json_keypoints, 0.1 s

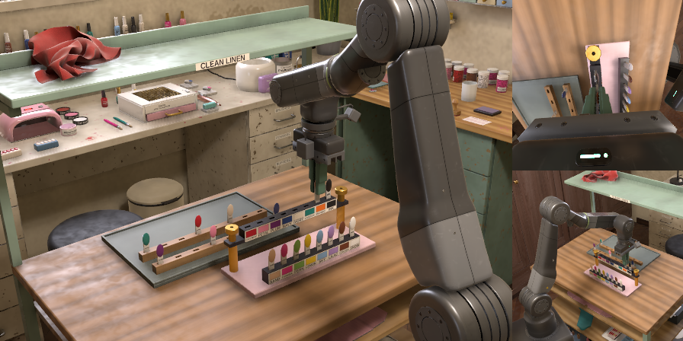R 560 4 135, 0 0 -100, -96 -28 0, 5. Base. Camera -573 523 706, 87 -29 -39, -33 -94 -3
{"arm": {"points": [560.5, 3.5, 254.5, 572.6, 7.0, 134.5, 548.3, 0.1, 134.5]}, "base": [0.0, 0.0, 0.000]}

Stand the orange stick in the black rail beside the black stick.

{"arm": {"points": [560.3, 3.5, 248.7, 570.0, 6.3, 128.7, 550.4, 0.7, 128.7]}, "base": [-0.1, 0.0, 0.000]}
